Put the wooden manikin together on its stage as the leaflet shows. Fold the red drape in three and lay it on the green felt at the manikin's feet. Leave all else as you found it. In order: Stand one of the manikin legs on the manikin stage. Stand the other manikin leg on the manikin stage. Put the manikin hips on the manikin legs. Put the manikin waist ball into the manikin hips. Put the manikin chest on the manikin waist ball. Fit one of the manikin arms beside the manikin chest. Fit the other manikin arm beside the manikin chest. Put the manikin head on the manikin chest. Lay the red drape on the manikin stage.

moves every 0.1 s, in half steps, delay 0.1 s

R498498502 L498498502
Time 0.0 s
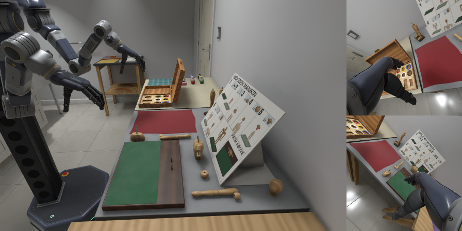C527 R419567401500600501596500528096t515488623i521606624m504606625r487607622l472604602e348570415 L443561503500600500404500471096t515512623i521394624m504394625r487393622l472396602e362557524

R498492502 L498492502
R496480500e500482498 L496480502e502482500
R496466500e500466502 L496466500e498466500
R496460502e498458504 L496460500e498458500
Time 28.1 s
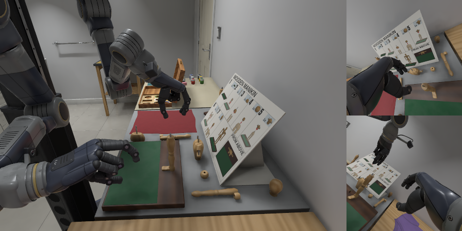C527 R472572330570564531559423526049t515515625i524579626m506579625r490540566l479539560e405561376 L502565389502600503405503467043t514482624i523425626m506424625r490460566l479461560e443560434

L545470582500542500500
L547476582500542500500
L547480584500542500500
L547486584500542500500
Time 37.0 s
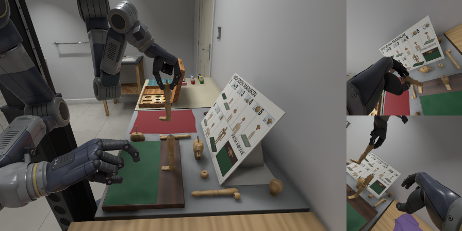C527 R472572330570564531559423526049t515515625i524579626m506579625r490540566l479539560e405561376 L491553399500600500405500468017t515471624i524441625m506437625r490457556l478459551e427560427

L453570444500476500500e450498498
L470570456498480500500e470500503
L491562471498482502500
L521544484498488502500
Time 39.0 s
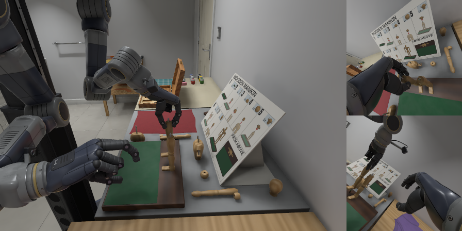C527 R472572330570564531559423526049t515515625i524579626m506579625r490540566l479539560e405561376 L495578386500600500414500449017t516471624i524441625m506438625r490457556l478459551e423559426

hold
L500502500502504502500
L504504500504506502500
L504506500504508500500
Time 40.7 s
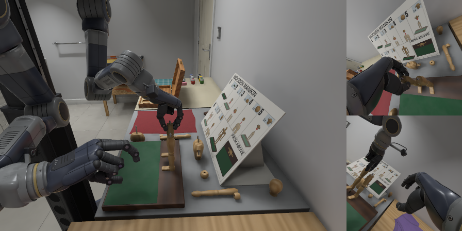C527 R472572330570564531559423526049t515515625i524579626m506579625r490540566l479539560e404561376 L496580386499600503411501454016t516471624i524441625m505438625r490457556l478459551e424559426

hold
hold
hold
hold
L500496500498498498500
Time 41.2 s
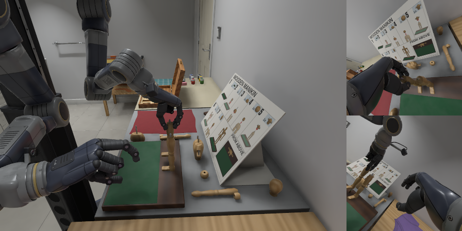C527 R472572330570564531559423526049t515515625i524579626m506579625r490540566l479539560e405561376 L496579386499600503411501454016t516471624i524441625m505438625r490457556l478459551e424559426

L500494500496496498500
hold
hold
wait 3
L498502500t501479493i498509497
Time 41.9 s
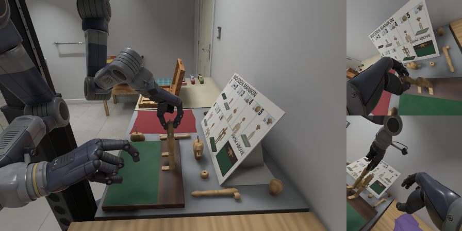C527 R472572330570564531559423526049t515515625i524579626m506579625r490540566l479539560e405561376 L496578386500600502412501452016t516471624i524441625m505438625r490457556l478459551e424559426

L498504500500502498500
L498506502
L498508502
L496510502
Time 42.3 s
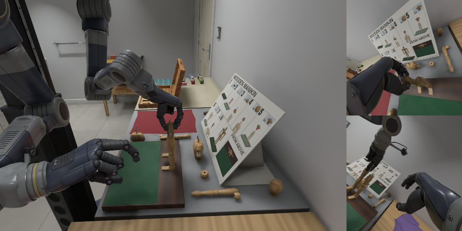C527 R472572330570564531559423526049t515515625i524579626m506579625r490540566l479539560e405561376 L496580386501600502412502453016t515471624i524441625m505438625r490457556l478459551e424560427

L498508502
L498506502
L498504502
L498502502
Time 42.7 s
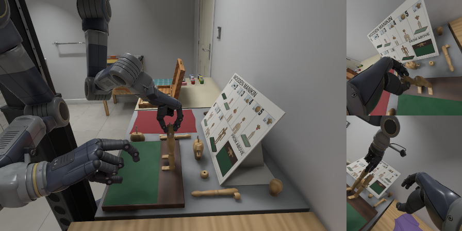C527 R472572330570564531559423526049t515515625i524579626m506579625r490540566l479539560e405561376 L496582386501600502412502453016t515471624i524441625m505438625r490457556l478459551e424560428

hold
hold
L498508502498500500500
L498516502
L498520502498498500500
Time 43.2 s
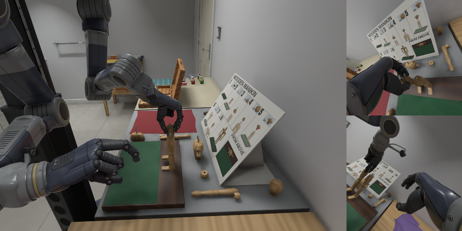C527 R472572330570564531559423526049t515515625i524579626m506579625r490540566l479539560e405561376 L496583386501600501412501453016t515471624i524441625m505438625r490457556l478459551e423560429

L498518504
L498510502
hold
hold
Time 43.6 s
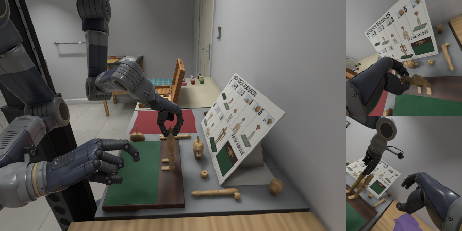C527 R472572330570564531559423526049t515515625i524579626m506579625r490540566l479539560e405561376 L496586386501600500412501452016t515471624i524441625m505437625r490457556l478459551e423561430

hold
Rt500504500i500498500m500499500 Lt500489498i499505499m500506498
Rt501511498i500495499m500496499r500500498l500500499 Lt501500500i500500501m500501500
Rt500505500i500498500m500499500r500500499l501500500 Lt500501500i500498500m500498500
Rt501510498i500495499m500495499r500500498l500500498 Lt500502500i500497500m500497500
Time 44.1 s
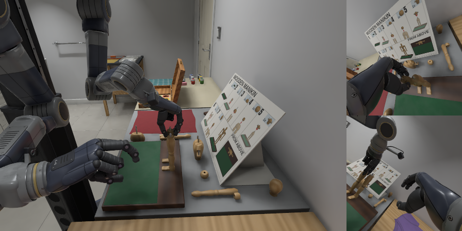C527 R472572330570564531559423526039t515522624i524575625m506577625r490540565l479539559e404561376 L496586386501600500412501452019t515472624i524440626m505436625r490457556l478459551e423561430

Rt500495501i500501500m500499501r500500501l500500501 Lt500503500i500496499m500496500
Lt500508500i500488500m500492500r500501502l500501501
Lt500510500i500487500m501490500r500503503l500502505
Lt500507500r500502506l500501504
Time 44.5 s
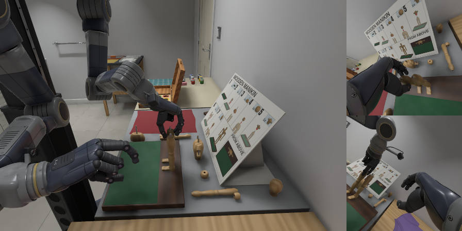C527 R472572330570564531559423526043t515518625i524576625m506576625r490540566l478539560e405561376 L496586386501600500412501452035t515479624i524429626m505428625r490458557l478460552e423561430

Lt500503500m501496500r500501504l500501503
Ll501501504
Lr500500502l501501504
Ll501500504
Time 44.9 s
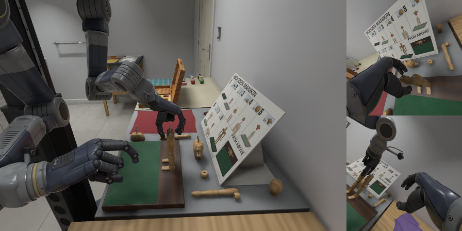C527 R472572330570564531559423526044t515517625i524576625m506576625r490540566l478539560e405561376 L496586386501600500412501452043t515482624i524425626m506424625r490459562l479461557e423561430

R504498506500498502500 L500494502r500500502
R515496515498494504500 L498482502r500500502
R533494531497488508500 L500466502r500500502
R550492550497482514500 L502448500500502500500r500500502
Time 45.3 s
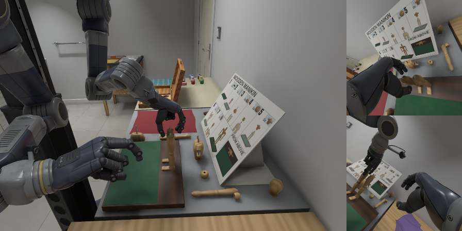C527 R476572333566567534560426530044t515517625i524576625m506576625r490540566l478539560e403562376 L496582386501600500412501452043t515482624i524425626m506424625r490460564l479461559e424560428

R558490567498478518500 L512438495502510496500
R553490580496476518500 L529434486503522492500e507484467
R544494589494476519500 L548438480505532488500
R534496593492476519500 L562442479505540486500
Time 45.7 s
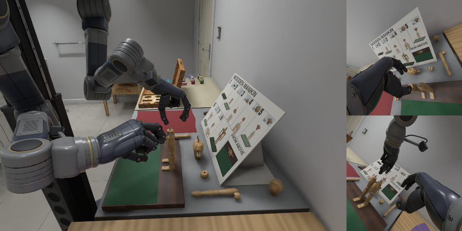C527 R487571350548577542564436543044t515517625i524576625m506576625r490540566l478539560e399563371 L503569383506600502406506466043t515482624i524425626m506424625r490460566l479461560e426557422

R524498598492474519500 L571446484505546484500
R516500599491474517500 L576448492502548482500
R510504599491476517500 L579456507498548480500
R502506600491476517500 L580464521496550480500
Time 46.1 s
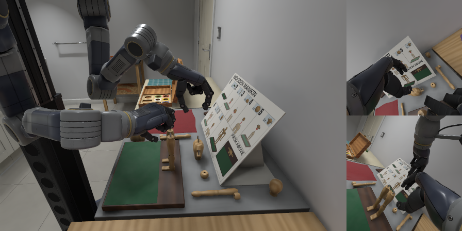C527 R490572371528585544562449560044t515517625i524576625m506576625r490540566l478539560e397564363 L520558381519598500402519501043t515482624i524425626m506424625r490460566l479461560e432556421

R496508601489476517500 L576476540496550480500
R490512599489476515500 L567488559494550480500
R484516598487476515500 L554504574493550483500
R478520596487476513500e534500431 L537520583491548483500
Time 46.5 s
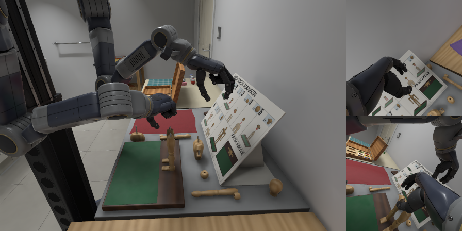C527 R488574390512591541556460573044t515517625i524576625m506576625r490540566l478539560e398565355 L534555389529595490410530532043t515482624i524425626m506424625r490459566l479461560e437558426

R474524593487476513500e544496428 L518532589489548483500
R467530589487476513500 L501542588489548485500
R459532588487474513500 L489550585489546485500
R455538580485474511500 L479556582487546487500
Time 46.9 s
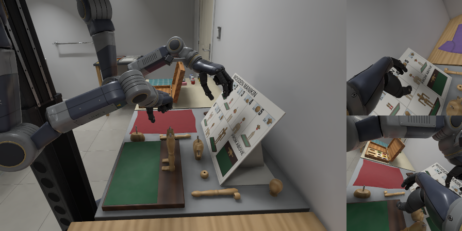C527 R480582412493595529542477587044t515517625i524576625m506576625r490540566l478539560e412563338 L537564410533590470434544561043t515482624i524425626m506424625r490460566l479461560e436563442

R450544574483474511500 L472556575485546489500
R443548567483476511500 L468554567485546489500
R440552555485476509500 L468544553487538491500
R439554543485476507500 L475530534492526495500
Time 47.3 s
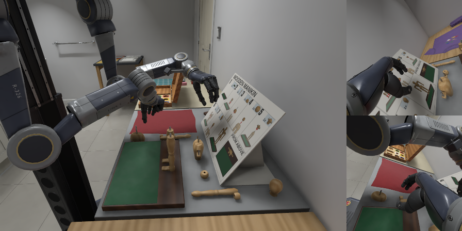C527 R468592426480597513526492596044t515517625i524576625m506576625r490540566l478539560e424561336 L531575424527583451460556572043t515482624i524425626m506424625r490460566l479461560e439563445

R447546533486480505500 L485516515496516498500
R461532519492488503500 L492506505
R479518508496494502500
hold
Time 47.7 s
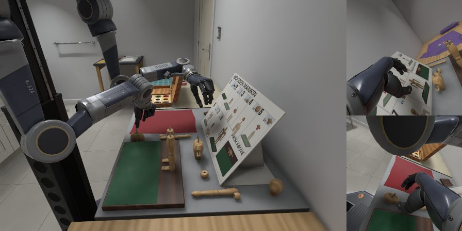C527 R459600431476597504515500599044t515517625i524576625m506576625r490540566l478539560e428560339 L529577426525582448465558574043t515482624i524425626m506424625r490460566l479461560e441563446

hold
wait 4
L498498498
L498498496
hold
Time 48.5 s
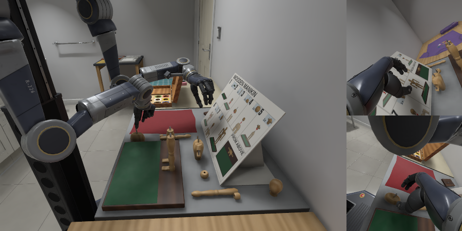C527 R459600431476597504515500599044t515517625i524576625m506576625r490540566l478539560e428560339 L529577426524582448465558574043t515482624i524425626m506424625r490460566l479461560e441563446

L498500498
hold
hold
R494516499
R490534499
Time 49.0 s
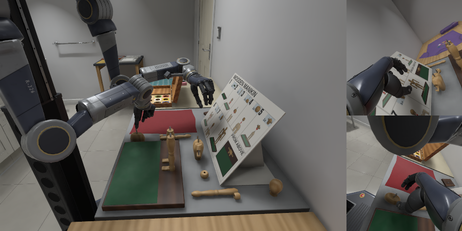C527 R459602430476597504515500599044t515517625i524576625m506576625r490540566l478539560e427560339 L529578425524582448465558574043t515482624i524425626m506424625r490460566l479461560e441563446

R486546501
R486552501e486504501
R486552501
R486550501
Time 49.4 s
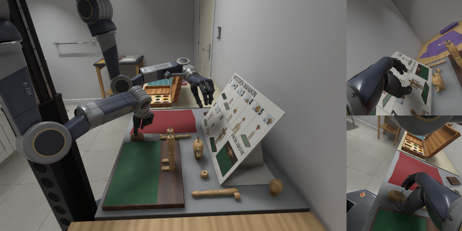C527 R457613431476597504515500599044t515517625i524576625m506576625r490540566l478539560e424561339 L529577426524582448465558574043t515482624i524425626m506424625r490460566l479461560e441563446

R488540501
R490528501
R494516501
hold
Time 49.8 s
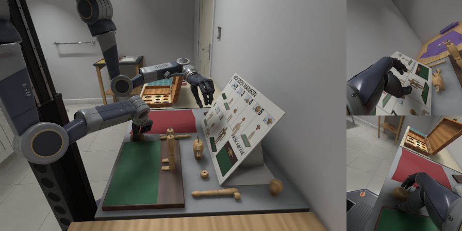C527 R455620431476597504515500599044t515517625i524576625m506576625r490540566l478539560e422562340 L529578426524582448465558574043t515482624i524425626m506424625r490460566l479461560e441563446

R498498498
hold
hold
Rt500505500i500496500m500495500
Rt500506500
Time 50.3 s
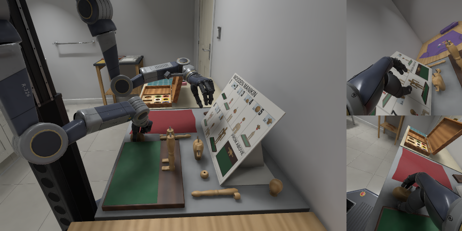C527 R455619431476597504515500599044t515517625i524576625m506576625r490540566l478539560e421562340 L529578425524582448465558574043t515482624i524425626m506424625r490460566l479461560e441563446

Ri500496500m500495500
Rt500505500i500496500m500495500
Rt500505500i500496500m500495500
Ri500496501m500499500
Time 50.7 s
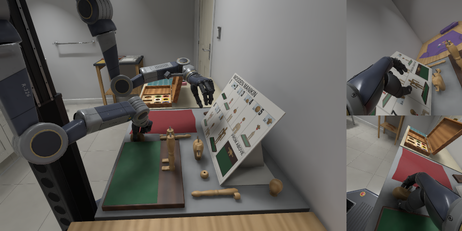C527 R455619431476597504515500599032t515523625i524571625m506570626r490540566l478539560e421562340 L529578426524582448465558574043t515482624i524425626m506424625r490460566l479461560e441563446

Rt500502499i500501500m500498499
Rt500507498i500498499m500496498r500500499l501500499
Rt500512497i499495499m500493498r500500497l501500497
Rt501515496i499493498m500492497
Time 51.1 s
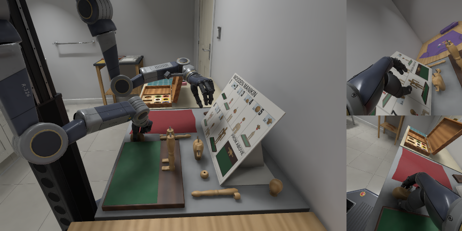C527 R455619431476597504515500599030t515524624i524570625m506569625r490540566l479539559e421562340 L529578425524582448465558574043t515482624i524425626m506424625r490460566l479461560e441563446

Rr500500497l501500497
Rr500500497l501500497
R498498500m500492498
R498488500r500500497l500500498
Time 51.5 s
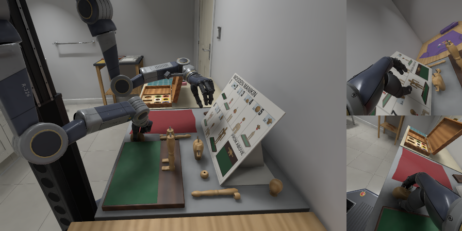C527 R455619431476597504515500599029t516525624i524569625m506569625r490540562l479539556e421562340 L529578426524582448465558574043t515482624i524425626m506424625r490460566l479461560e441563446

R500474498r500500497l500500498
R502452496500508500500
R503432492498516500500r500501498l500501498
R507418483498528500500
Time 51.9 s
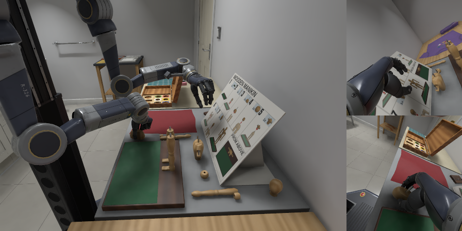C527 R455612431476597505519500598029t516525624i524569625m506569626r491540559l479539553e418563340 L529578426524582448465558574043t515482624i524425626m506424625r490460566l479461560e441563446

R514410475500538500500
R521408468500544500500r499501499l500501499
R529412459500544500500
R534420451500546500500
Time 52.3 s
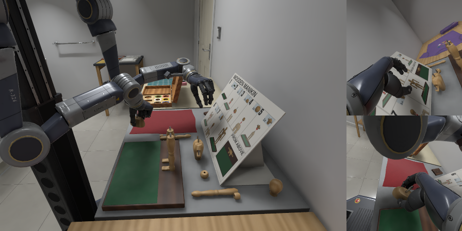C527 R460592425479597511547500588029t516525624i524569625m506569626r490541557l479541552e406565345 L529577425524582448465558574043t515482624i524425626m506424625r490460566l479461560e441563446

R539430444498546500500r500501499l500501499
R545438438498546500500
R549446434500544500500
R550454430500544500500r500502499e522498478
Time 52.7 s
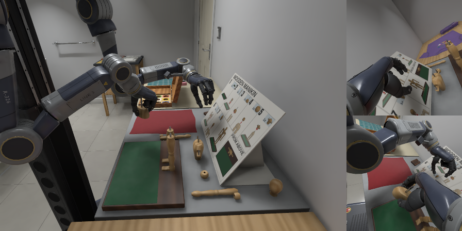C527 R470577413484597518574500567029t516525624i524569625m506569626r490542556l478542551e404565346 L529578426524582448465558574043t515482624i524425626m506424625r490460566l479461560e441563446

R552464427500546500500e526496474
R554472427500546500500e522496478
R554480427500544500500
R554490427498544500500
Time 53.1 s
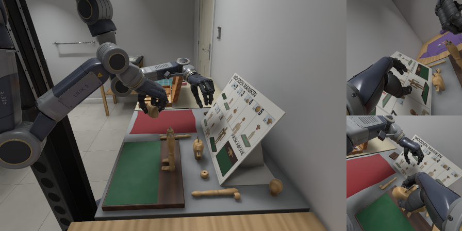C527 R482570397491597523593500538029t516525624i524569625m506569626r490543556l478542551e409564341 L529577425524582448465558574043t515482624i524425626m506424625r490460566l479461560e441563446

R552500429498544500500
R541512444500536500500
R529520459500526498500
R514520479500514498500
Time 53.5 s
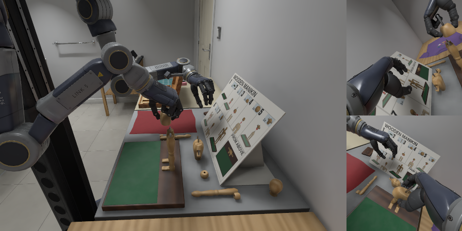C527 R493571384497597524600501509029t516525624i524569625m506569626r490543556l478542551e409564341 L529578425524582448465557574043t515482624i524425626m506424625r490460566l479461560e441563446

R503514494
R500506498498502500500
R498502500
hold
